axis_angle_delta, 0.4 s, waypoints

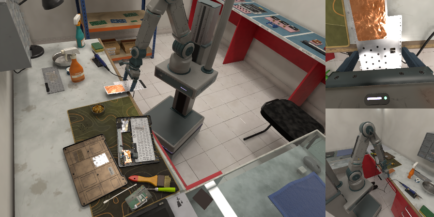R 415 -132 788, 27 -11 -96, -37 -93 0, 106. Base. Camera 1113 617 1615, -59 -39 -71, -64 76 12

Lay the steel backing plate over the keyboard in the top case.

position: 4.7 0.0 2.9; rotation: 0.18 0.66 0.73 8.2; gripper: 10.0
base: 0.0 0.0 0.0
